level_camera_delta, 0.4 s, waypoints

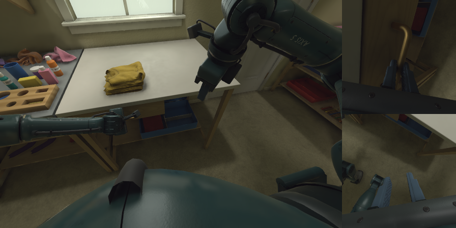R 99 241 300, -6 97 25, 59 -17 79, 32. L -238 508 412, -17 72 68, 18 70 -69, 12. Base. Head -14 48. Camera 1225, 0 75 66, 100 0 0

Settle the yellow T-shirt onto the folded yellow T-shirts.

R500500500 L500500501500500500515 B500500500
